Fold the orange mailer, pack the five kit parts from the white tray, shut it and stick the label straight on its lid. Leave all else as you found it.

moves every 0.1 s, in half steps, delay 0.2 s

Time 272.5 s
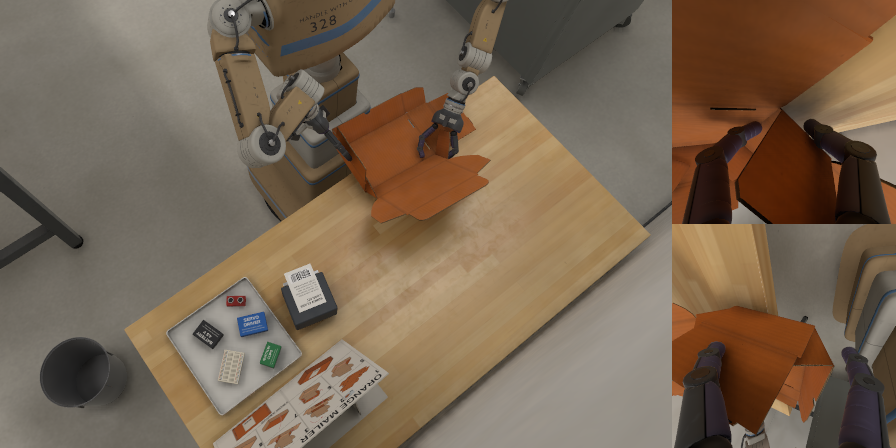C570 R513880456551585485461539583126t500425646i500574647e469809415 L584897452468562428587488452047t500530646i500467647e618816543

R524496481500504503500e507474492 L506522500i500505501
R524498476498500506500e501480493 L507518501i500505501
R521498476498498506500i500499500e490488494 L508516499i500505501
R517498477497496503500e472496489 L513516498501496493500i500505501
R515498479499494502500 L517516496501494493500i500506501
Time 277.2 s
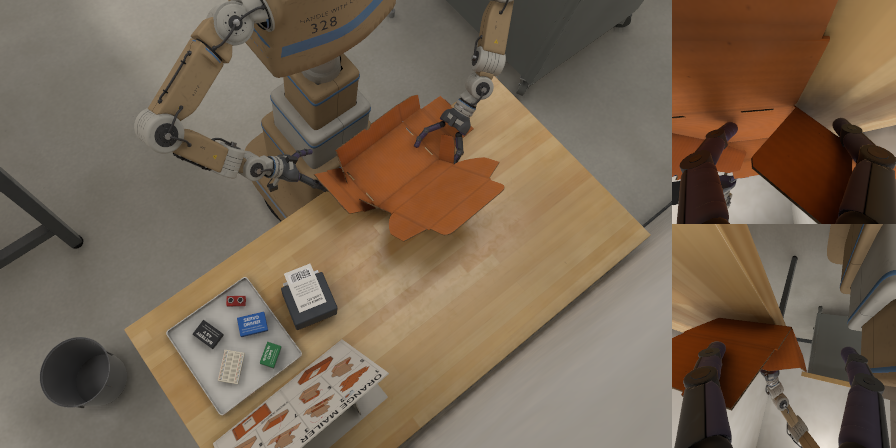C570 R499887436576560525457519588126t500425646i500574647e407802421 L584897454453564439573490432110t500564646i500437647e619812539

L496528507497500495500t500499500
hold
L498528509i500499500
hold
hold
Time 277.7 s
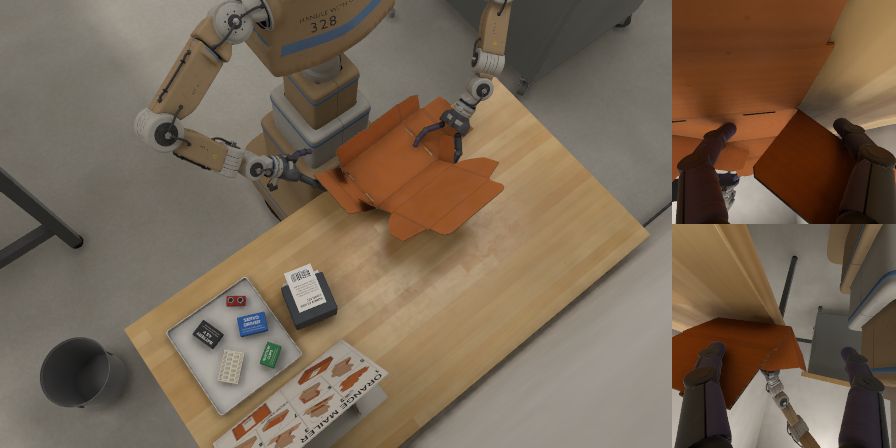C570 R499887436576560525457519588126t500425646i500574647e407802421 L584897454451562439572491432110t500564646i500437646e619813539

R506480508495500506500 L497526510495500488500t500498500i500502501
R514464517490500512500 L494524510t500494501i500510502
R526462522487500515500 L492526512495500488500t500485502i500524503
R537470524484502515500 L494526510t500475501i500538500
R537480521484502515500 L497524510493500486500t500467498i500552494
